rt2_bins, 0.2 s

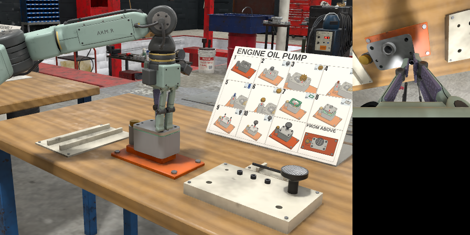R 715 201 121, 0 0 -100, 21 -98 0, 10. Base. Camera 334 -716 420, 40 87 -28, 91 -41 1

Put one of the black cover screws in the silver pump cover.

0 128 128 128 127 127 84 255 128 128 128
